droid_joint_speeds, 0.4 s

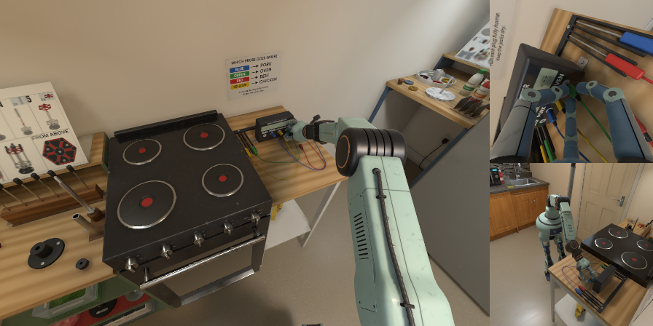R joints 12 59 60 83 24 81, 811 -87 50, 77 22 -60, -58 -17 -80, 16, tips 0 -13 144, 16 8 146, -15 7 146. Torso joints 278. Base. Camera 52 203 668, 68 -6 -73, -9 -100 0

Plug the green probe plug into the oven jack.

[0.02, -0.07, 0.16, 0.19, 0.01, -0.22, 0.86, 0.000, -0.004, 0.003, -0.003, -0.001, 0.002, 0.000, 0.000, 0.000, 0.000, 0.000, 0.000, 0.000]
